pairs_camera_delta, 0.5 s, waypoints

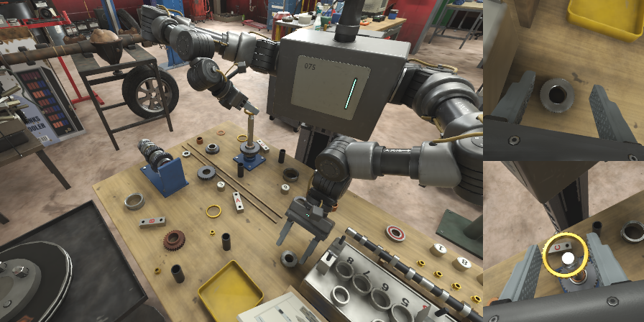R 33 -187 769, 67 26 70, 46 59 -66, 51. L 132 233 580, -45 88 14, -73 -45 51, 61. Base. Camera 618, 0 -75 -67

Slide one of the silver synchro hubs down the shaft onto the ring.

R: position x=-1 y=+52 z=+44 grip=-11 | L: position x=-1 y=+2 z=+1
